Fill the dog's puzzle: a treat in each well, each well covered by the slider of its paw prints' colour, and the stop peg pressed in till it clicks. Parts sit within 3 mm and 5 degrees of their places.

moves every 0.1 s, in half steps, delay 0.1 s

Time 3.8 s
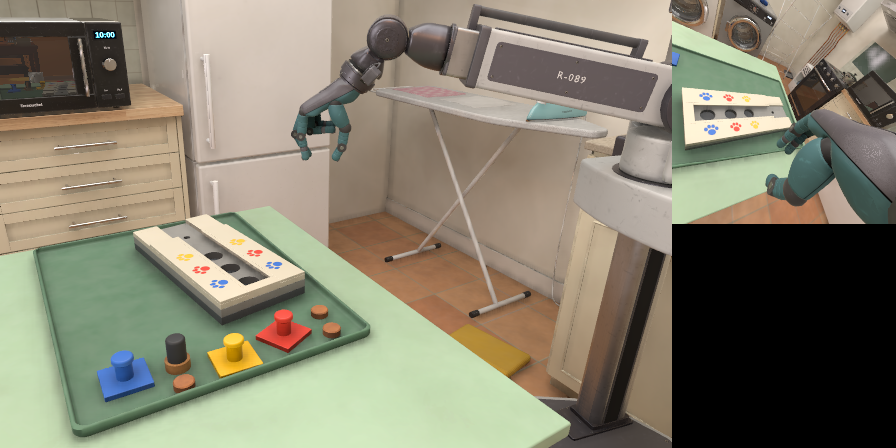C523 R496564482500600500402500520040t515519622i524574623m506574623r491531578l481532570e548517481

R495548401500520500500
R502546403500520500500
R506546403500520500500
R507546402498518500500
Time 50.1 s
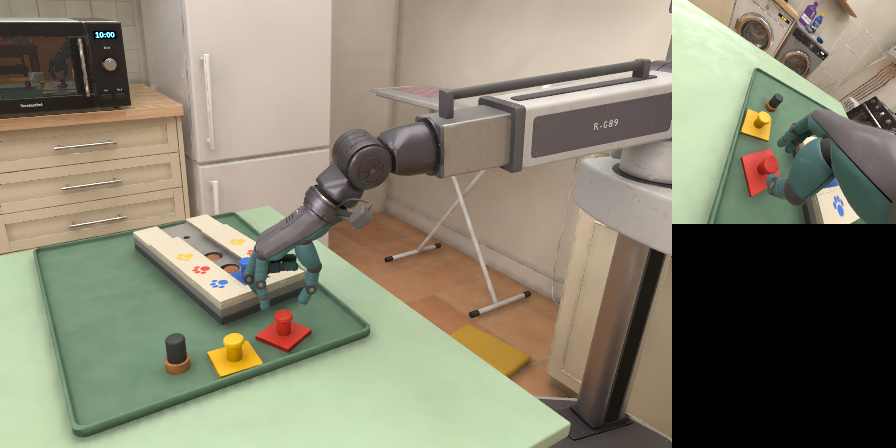C523 R485599418500600500401500486041t515520622i523575623m506575623r492531578l482532570e535547434

R496536501
R498540500
R500536500
R498522500
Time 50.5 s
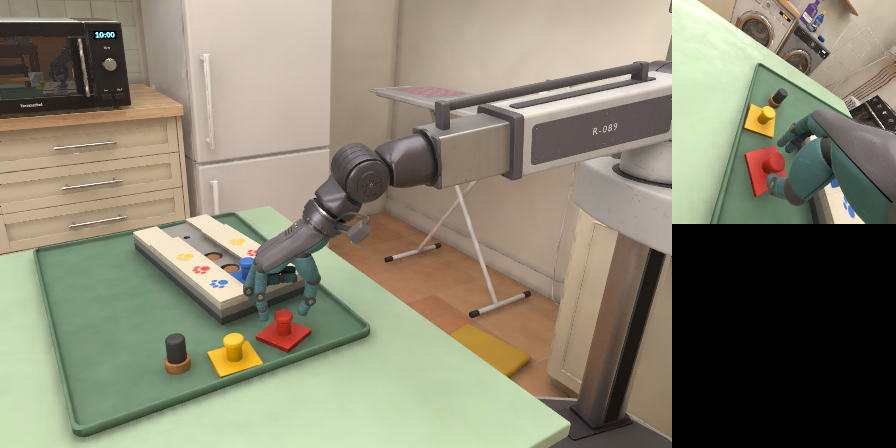C523 R485605418500600500401500486041t515520622i523575623m506575623r492531578l482532570e535552434

hold
hold
hold
Rt500504500i500495500m500497500
R498498500t500507500i500491500m500494500
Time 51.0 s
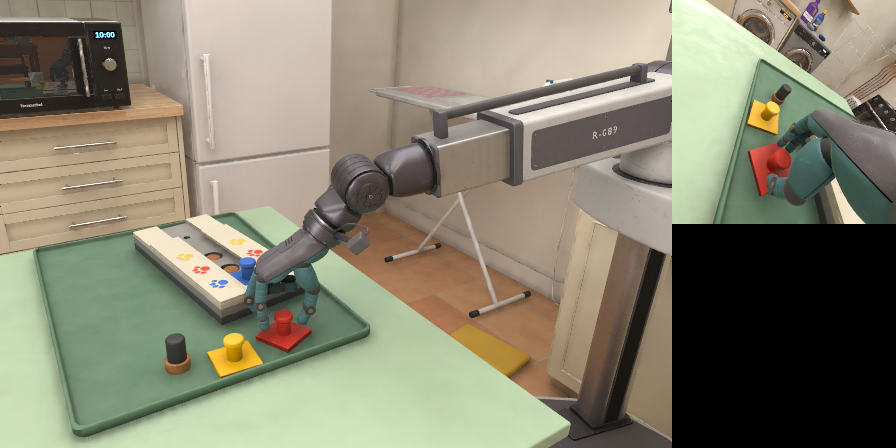C523 R484608418500600500401500486041t515520622i523575623m506575623r492531578l482532570e534554434

Rt500510500i500488500m500491500
Rt500511500i500491499m500489500
R500500502t500511500i500493499m500489500
Rt501501499i500497500m500500499
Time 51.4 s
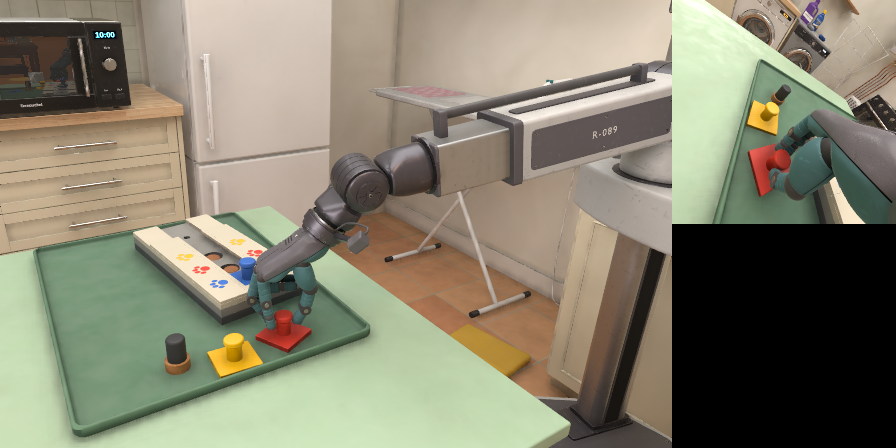C523 R484607418500600500401500486022t515528622i524565623m506567623r492531578l482532570e534554434

Rt502508496i499493498m500499498r500499497l501500498
Rt502513494i498490498m499497497r500499496l502499496
Ri498491498
Rt502514496i499490498m500495499r500499496l502499496
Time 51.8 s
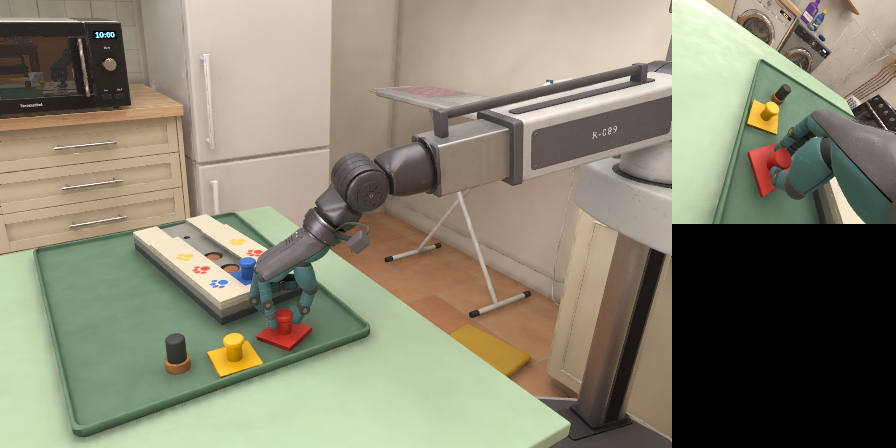C523 R485607418500600500401500486017t515531621i524563623m506564621r492531576l482532568e535554434

Ri499489497r500499496l502499496
Rr500499496
R498498500m500497499r500499496l501499496
R497484503r500499496
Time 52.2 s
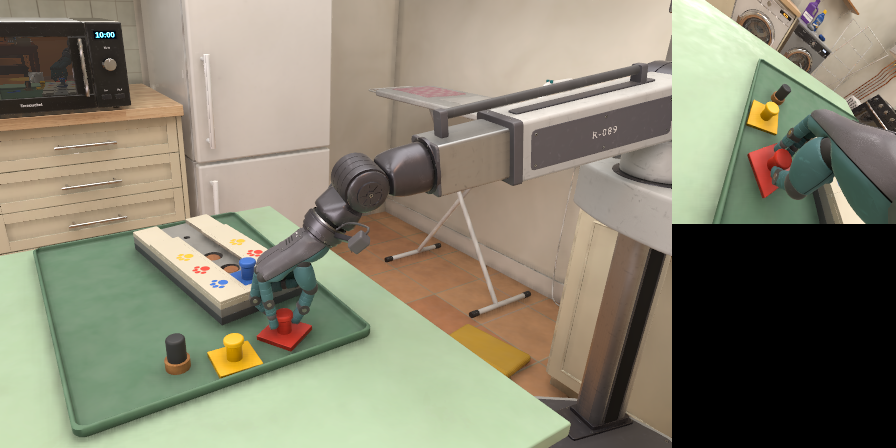C523 R485607418500600500401500486016t514531621i524562623m506562621r492530572l484530563e535554434

R493464506
R487440515500504500500i498491498r500499496l500500498
R477422527500508500500
R464428549500508500500t504513496r500499496
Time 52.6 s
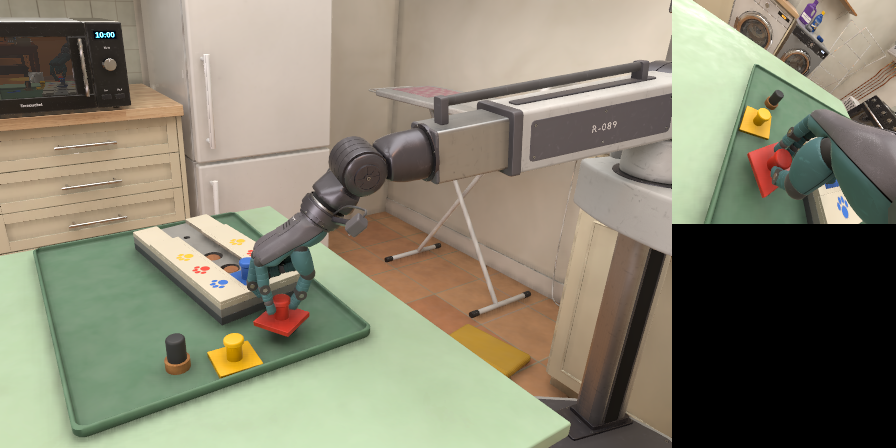C523 R483600420500600500401500487016t514531621i524562623m506562621r492529569l484530560e534547435

R449444566500510500500t504515495i498488497m500495498r500500496l500501499
R439468577500510500500t504518494i498487497m499494498
R434488584500510500500t503520492i497486496m499493497l500501499
R433498586502510500500r500500497
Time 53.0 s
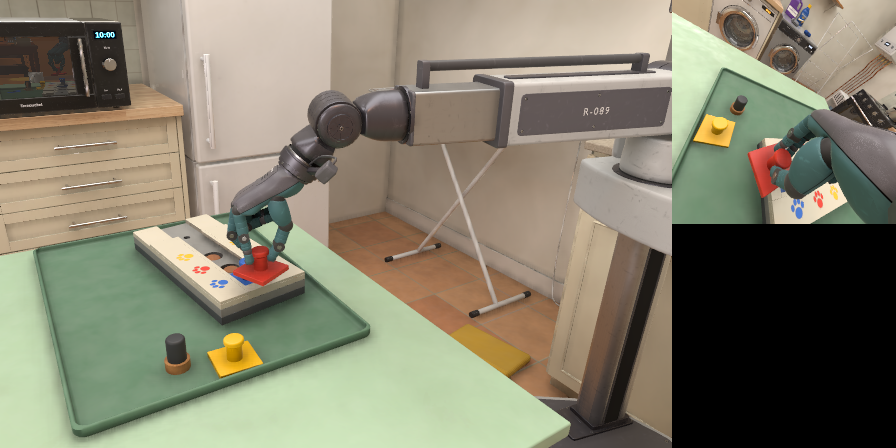C523 R473587433500600499400500494016t515531621i524563623m506562621r492528566l483530558e525537444

R433500586502510500500
R433502586500510500500m500495498r499501498
R435502586500510502500
R434500584500510502500
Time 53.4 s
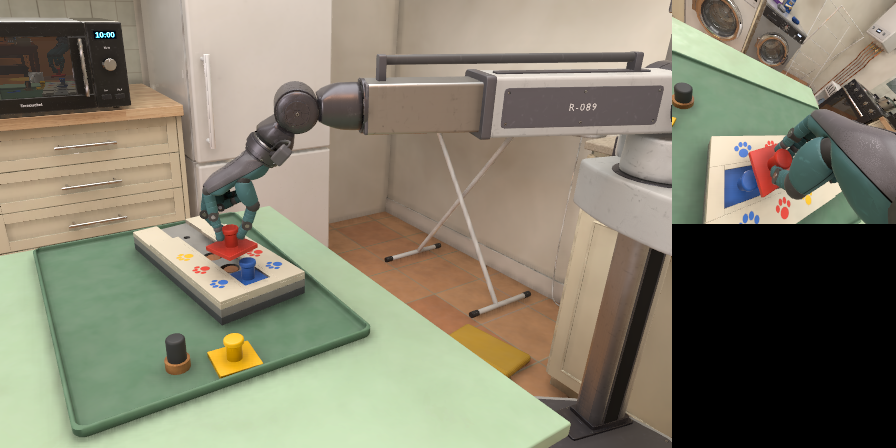C523 R459587452501600499400501502015t515531621i523563623m505561621r492528564l483531557e510537458

R434500584500510502500
R435500586500510500500
R434500584502510500500
R434502584502510502500
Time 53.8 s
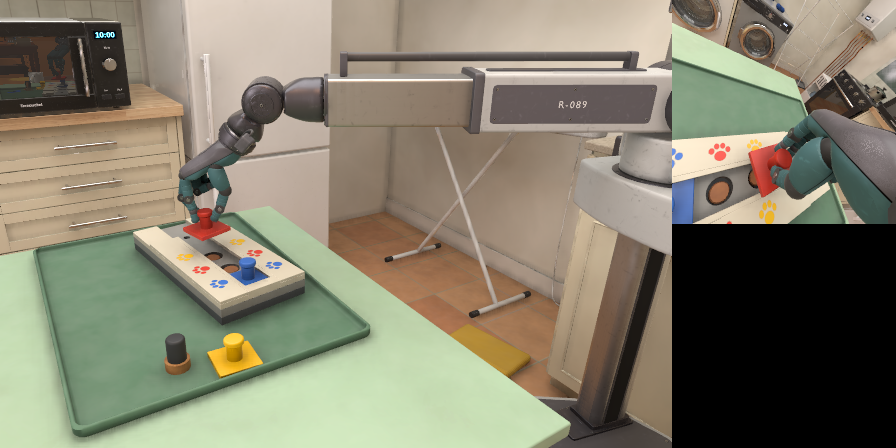C523 R444587471501600499400501509015t515531621i523563623m506561621r492529564l483531557e496537473

R436506583500510502500
R441520576500510502500
R448532564502510502500
R467534544502508500500
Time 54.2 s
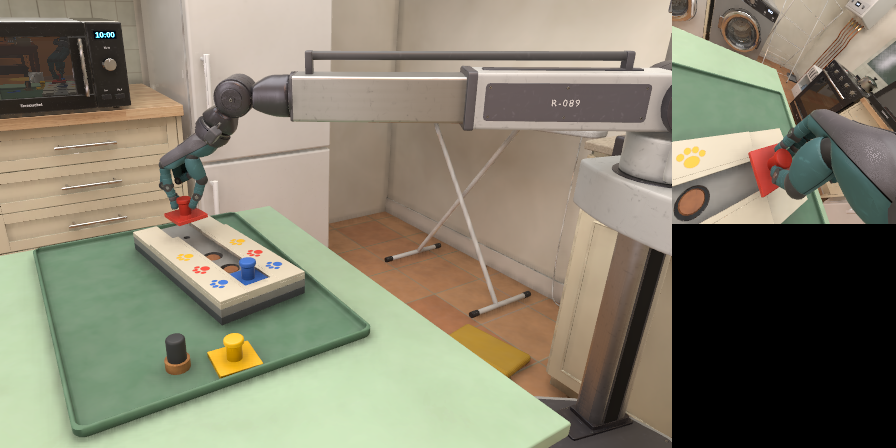C523 R430589489500600499401500517015t515531621i523563623m506561621r492529564l483531557e483539486

R483528524500506500500
R493516508
Rt502512496i499489497m501498499l501500500
R500500500
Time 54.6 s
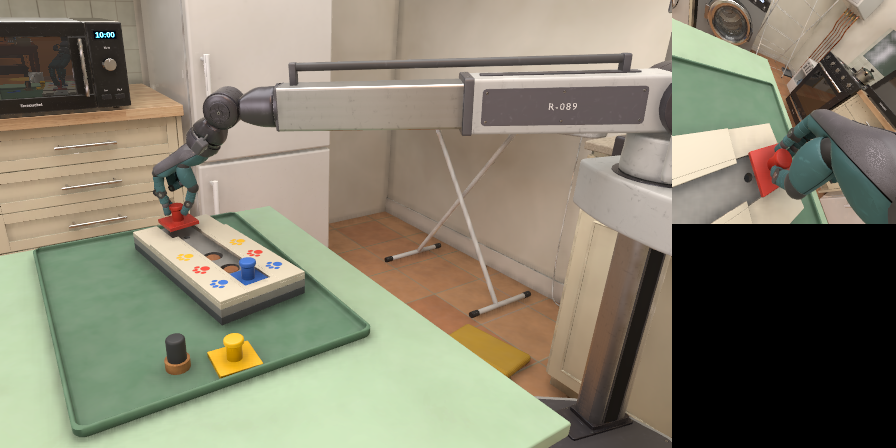C523 R425595496500600499402500521015t515531621i523563623m506561621r492529564l483531557e477544491

hold
Ri498490498m500497499
R502506500502500500500
R504512499505498497500
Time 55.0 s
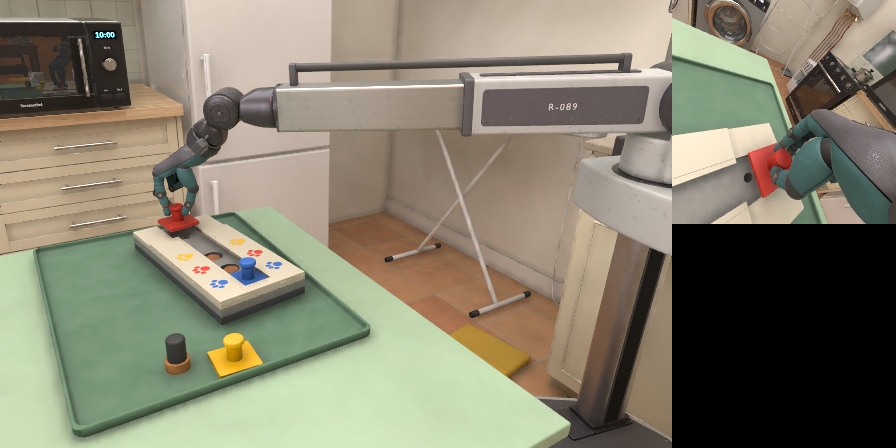C523 R425595496500600500402500521016t514531621i524562623m507562621r492529564l483531556e478544491

R502514498505498495500
R499512496503500495500
R497506495
R497502495498500502500
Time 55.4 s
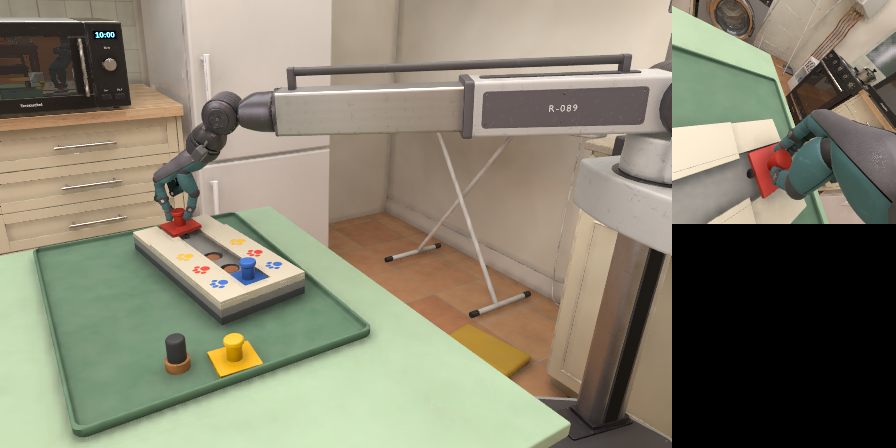C523 R426598496503600503402502520016t514530621i524562623m506561621r492529564l483531556e477546490

R499504496495500507500
R504506499494500510500
R508508500493500508500
R508508500495500505500
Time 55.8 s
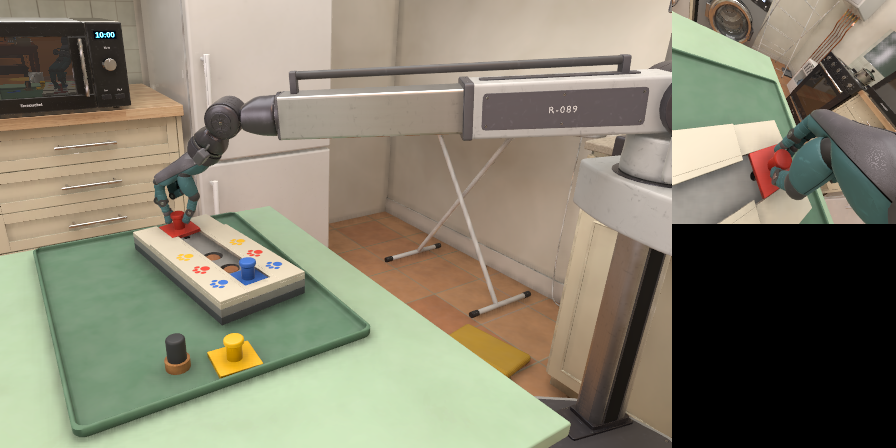C523 R426599495499600500402499520016t514530621i524562623m506561621r492529564l483531556e479548490

hold
hold
hold
R508500490
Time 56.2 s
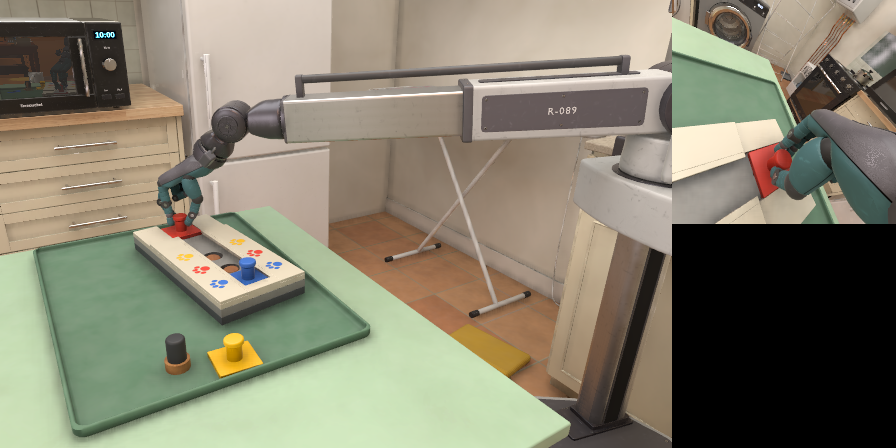C523 R427600495496600498402497520016t514530621i524562623m506561621r492529564l483531556e481550491

R519500475
R534500458
R545500443
R559500430t504514496
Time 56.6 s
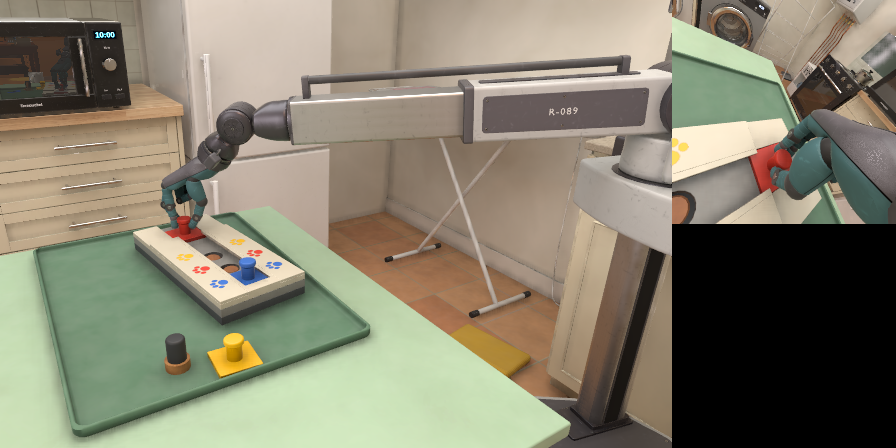C523 R431600490496600498402497520016t514530621i524562623m506561621r492529564l483531556e485549487

R567500420t504516494i498489497m500496498
R570500415t504515495i498490497m500497498
R570500415t503517494i498489497m499496498
R564500425t503519493i498487497m499495498
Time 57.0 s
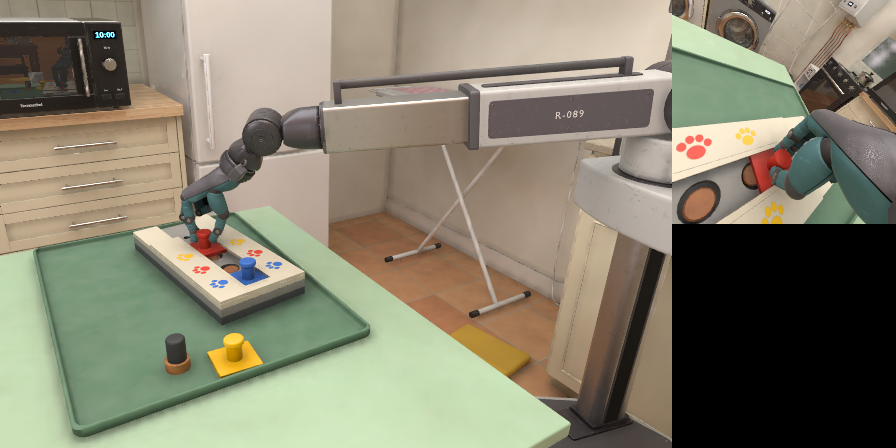C523 R445600473496600498402497521016t515530621i524562623m507561621r492529564l483531556e499549472

R552498436t503520493
R535498455i498486496m500493498
R521500475t504518494i498487497m500495498
R510498488t504516495i498488497m500496499
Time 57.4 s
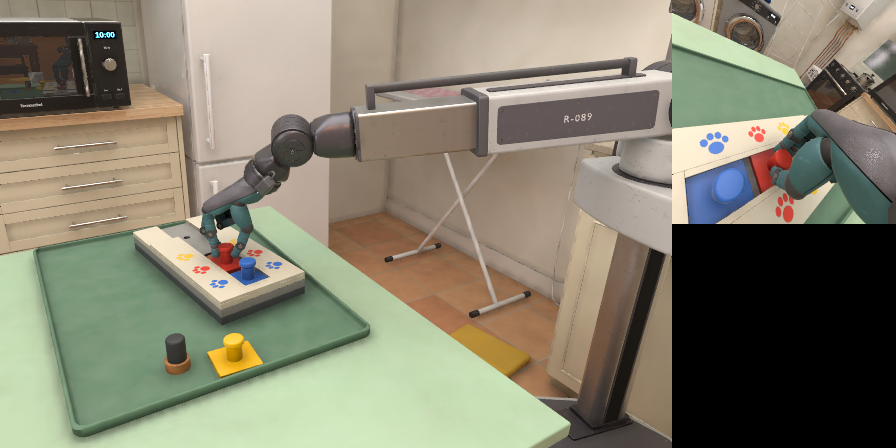C523 R456600460496600498402497521015t514531621i524562623m506561621r492529564l483531556e511549460

Rt504519494i498487497m500495498
Rt504520492i498486496m500493497
hold
R500500498t503515495i498489498m500495498r500500499
R500498498t501505498i499496499m500498499
Rt500499500i499500500m500501500r499500500l499500500
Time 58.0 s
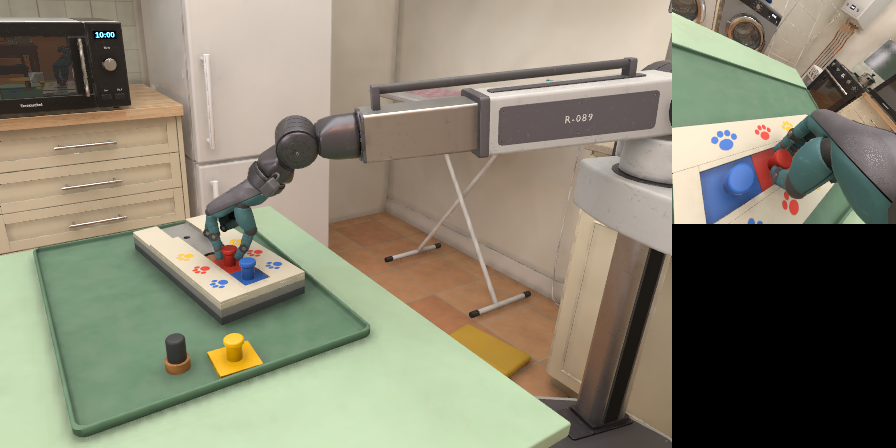C523 R458600458496600498402497521016t514531621i524563623m506562622r492529564l483531556e512549459

Rt500499500i500501500r499500500l499500500
Rt500499500m500501500r499500500l501500500
Rt500499500i500501500m500501500r501500500l501500500
Rt500497500i500502500m500502500
R498498500t501493500i500508499m500507500r500500503l500500502
Rt501491500i500511499m500512500l500500509
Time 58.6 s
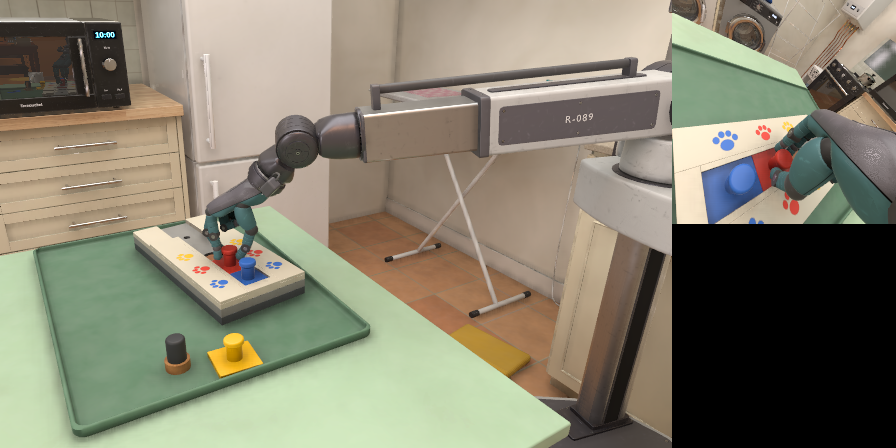C523 R458600457496600498402497520021t514529622i524565623m506565622r492529564l482531556e512549459

Rt501494500i500508499r499501509l500500506
Ri500504500m500505501l500501509
R498498500t500499500
R498486500t500499500r500501503
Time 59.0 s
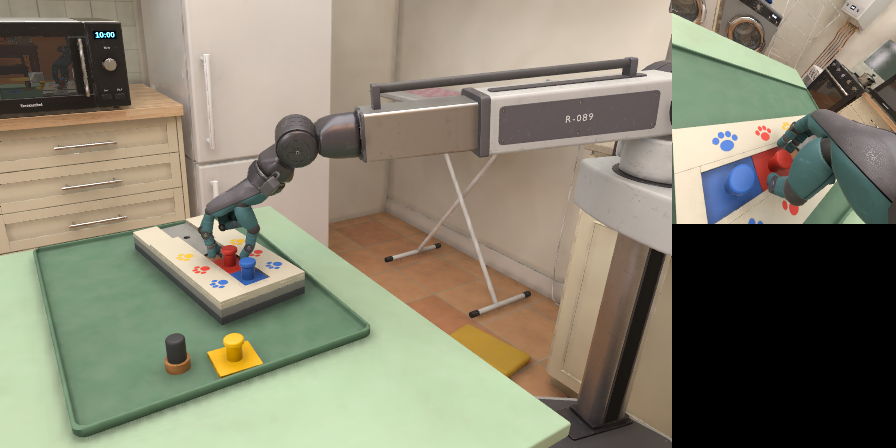C523 R458600457496600498402497520039t515521622i524575623m506576622r491529572l482531563e512549459

R499470496r500501503l500502504
R506460478500502498500r500501503l500501502
R509456455502504498500l500501502
R513472428502506500500l500500502
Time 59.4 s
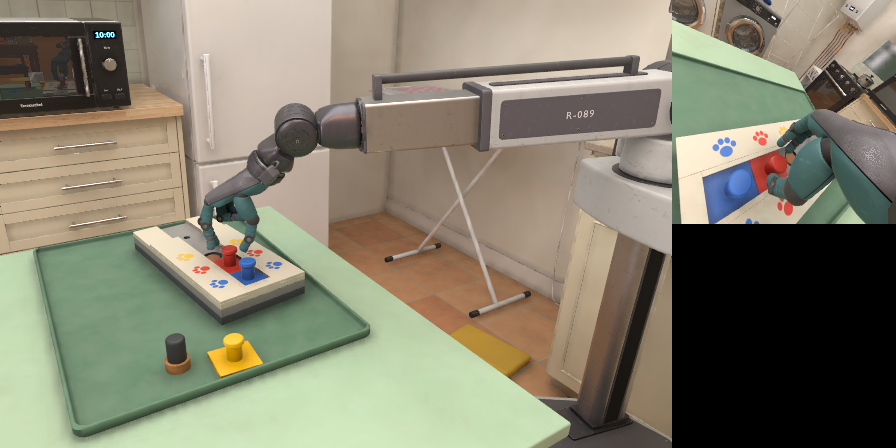C523 R458594455497600498402497521040t515520622i524575623m506575623r491531576l482532568e512544457

R517492408502506498500r500500501
R520500402502506498500
R518500402500508498500
R518500404500508498500
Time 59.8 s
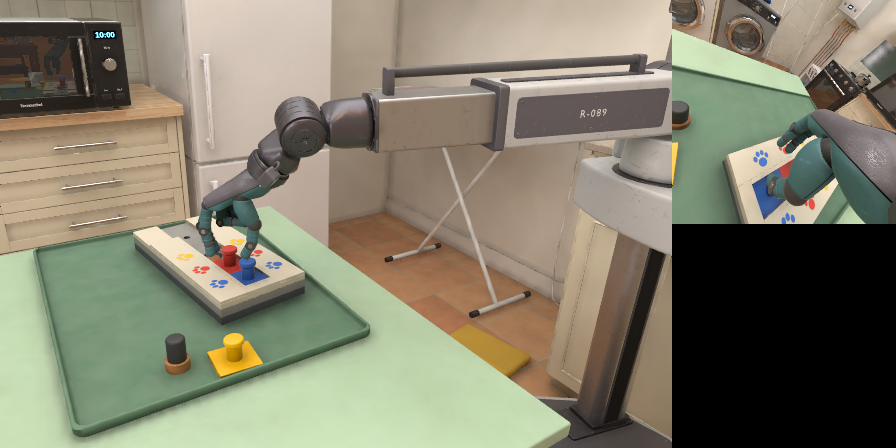C523 R462590437498600499403498526040t515520622i524575623m506575623r491531578l481532570e515540440

R518500404502506498500
R520500404502506498500
R519504406500506498500
R516520421500506498500
